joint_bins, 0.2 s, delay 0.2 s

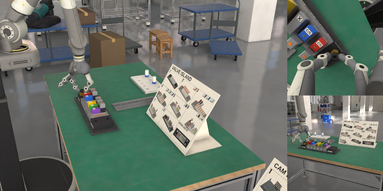R joints 32 32 9 141 -35 11 -129, 358 -128 81, -1 0 -100, -69 72 0, 21, tips 0 -24 176, 30 124 157, 0 20 178, -30 125 157. Torso joints 866. Base. Camera -108 -1741 809, 43 80 -42, 88 -47 0

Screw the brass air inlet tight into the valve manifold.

118 128 118 128 167 126 182 2 128 130 128 128 125 130 128 128 128 128 124 130 128 128 128 128
